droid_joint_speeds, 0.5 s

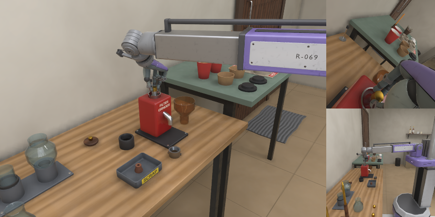R joints -1 87 233 -36 -93 99, 764 -102 209, 0 0 -100, -14 -99 0, 13, tips 16 33 122, 24 60 122, 6 62 122, -8 29 64, -17 31 57. Torso joints 705. Base. Camera 240 734 620, 45 -77 -46, -87 -49 -3

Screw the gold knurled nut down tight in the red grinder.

[0.07, 0.01, 0.119, 0.31, -0.59, 0.96, 0.83, 0.000, -0.024, 0.006, 0.002, 0.016, 0.003, 0.000, 0.016, 0.006, 0.002, -0.001, 0.003, -0.002, 0.000, 0.000, 0.000, 0.000, 0.000, 0.000]
